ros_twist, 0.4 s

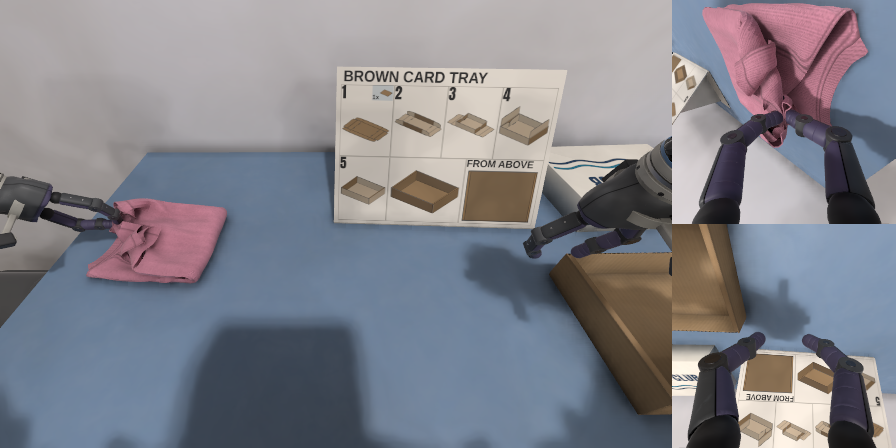R 369 -299 941, 26 1 -97, -2 100 0, 43, tips 0 -30 146, 0 30 147. L 503 417 859, 30 -63 -71, 6 76 -65, 0, tips 0 8 143, 0 -8 143. Base. Head 0 45. Camera 117 1 1244, 70 0 -71, 0 -100 0

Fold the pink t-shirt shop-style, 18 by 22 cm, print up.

right_twist: {linear: {x: 0.000, y: 0.000, z: 0.000}, angular: {x: 0.00, y: 0.00, z: 0.00}}
right_gripper: {position: 0.043}
right_thumb: {thumb_x: 0.000, thumb_y: 0.000, thumb_z: 0.000}
right_index: {index_x: 0.000, index_y: 0.000, index_z: 0.000}
left_twist: {linear: {x: -0.002, y: 0.007, z: -0.040}, angular: {x: -0.05, y: 0.01, z: -0.01}}
left_gripper: {position: 0.000}
left_thumb: {thumb_x: 0.000, thumb_y: 0.000, thumb_z: 0.000}
left_index: {index_x: 0.000, index_y: 0.000, index_z: 0.000}
cmd_vel: {linear: {x: 0.000, y: 0.000}, angular: {z: 0.000}}
head: {pan: 0.00, tilt: 0.00}
